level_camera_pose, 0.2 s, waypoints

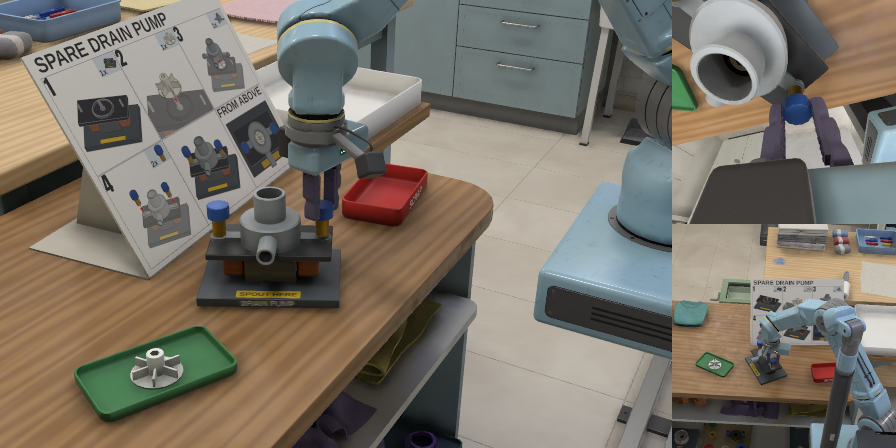R -22 438 893, -2 100 0, 60 1 80, 25. Camera 547, 0 46 89, 100 -1 0
R495609473498600500560501580025

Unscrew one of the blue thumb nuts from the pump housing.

R496609473500600500518500598000
